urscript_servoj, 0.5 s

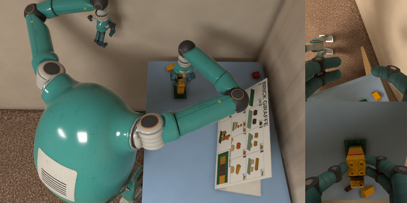R joints 105 68 -71 114 95 -87 -53, 467 -165 110, -1 2 -100, -54 84 2, 25, tips 0 -21 144, 12 21 146, -12 21 146. L joints 102 80 -53 117 -76 101 67, 441 238 201, -1 0 -100, 100 6 -1, 45, tips 0 32 129, 12 -30 130, -12 -30 130. Torso joints 387. Base. Camera -273 -475 1253, 43 28 -86, 52 -85 -2
servoj([1.8309, 1.1884, -1.2380, 1.9815, 1.6618, -1.5247, -0.9301]) # right
rq_move(204) # right
set_thumb([0.000, -0.021, 0.144]) # right
set_index([0.012, 0.021, 0.146]) # right
set_middle([-0.012, 0.021, 0.146]) # right
servoj([1.7744, 1.3971, -0.9331, 2.0447, -1.3271, 1.7682, 1.1641]) # left
rq_move(164) # left
set_thumb([0.000, 0.032, 0.129]) # left
set_index([0.012, -0.030, 0.130]) # left
set_middle([-0.012, -0.030, 0.130]) # left
set_torso([0.387])
set_base([0.000, 0.000, 0.0000])

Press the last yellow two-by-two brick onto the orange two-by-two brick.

servoj([1.8058, 1.1796, -1.2481, 1.9798, 1.6344, -1.5048, -0.9302]) # right
rq_move(234) # right
set_thumb([0.000, 0.007, 0.131]) # right
set_index([0.012, -0.004, 0.136]) # right
set_middle([-0.012, -0.004, 0.136]) # right
servoj([1.7747, 1.3954, -0.9337, 2.0420, -1.3279, 1.7688, 1.1629]) # left
set_index([0.012, -0.031, 0.130]) # left
set_base([0.000, 0.000, -0.0002])
